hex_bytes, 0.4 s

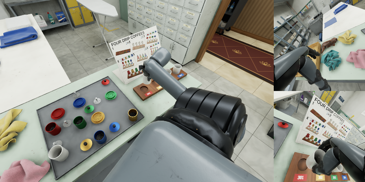R 65 510 547, -1 100 -1, -21 0 98, 50, tips 17 14 124, 27 81 124, 6 80 124, -14 43 57. L -586 296 -209, 1 100 0, 89 0 -46, 96, tips 17 13 122, 29 -106 123, 6 -107 125, -18 -107 121. Base. Head -52 50. Camera 659, 0 77 64, 100 0 0

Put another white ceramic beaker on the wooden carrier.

48F9989548037F3899A37800800800800800800800800800800800800800800800800800800000800800800800800800800800800800800800800800800800800
